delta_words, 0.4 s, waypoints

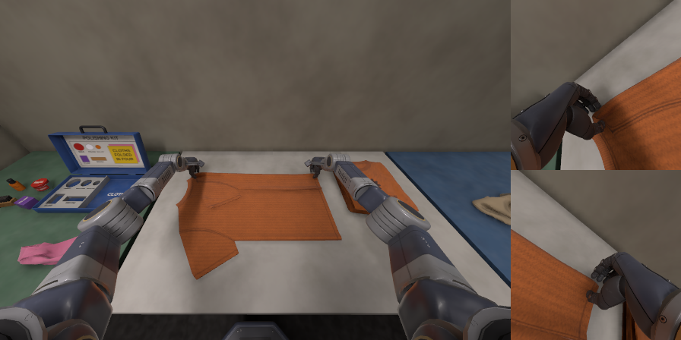R 305 613 649, 0 99 12, 0 -12 99, 26, tips 15 26 124, 21 67 125, 4 68 125, -13 68 122, -27 70 109. L -312 613 647, 0 99 13, 1 13 -99, 26, tips 15 -26 124, 21 -67 125, 4 -67 125, -13 -67 121, -28 -69 109. Base. Head 0 42. Camera 1449, 0 67 74, 100 0 0

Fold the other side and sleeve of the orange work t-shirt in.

R right 1 up 23 near 9 open 7t500495500i500504500m500504500r500504500l500505500 L up 24 near 8 tipaway 0 open 7t500505500i500496500m500495500r500496500l500496500
